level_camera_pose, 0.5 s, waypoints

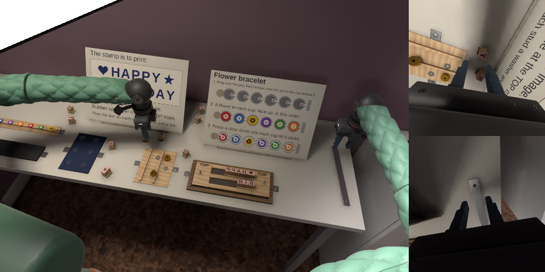R 561 857 668, 0 100 0, 99 0 -12, 36. L -200 852 711, 0 100 0, 5 0 100, 36. Camera 1724, 2 78 63, 100 -3 0
R640714417500600500599500488036 L450713428500600500505500600036

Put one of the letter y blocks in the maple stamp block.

L445714430500600500504500600036
